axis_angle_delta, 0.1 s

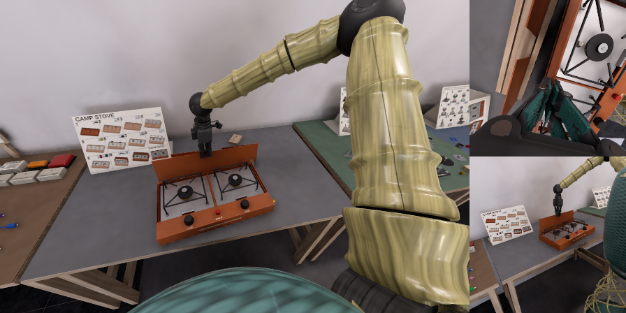R 719 -78 181, 0 5 -100, -100 0 0, 3. Base. Head -18 43. Camera 130 -26 693, 70 -23 -68, -31 -95 0

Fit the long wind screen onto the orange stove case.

position: 0.0 0.1 -0.4; rotation: -0.98 -0.19 0.00 1.1; gripper: 0.0
base: 0.0 0.0 0.0
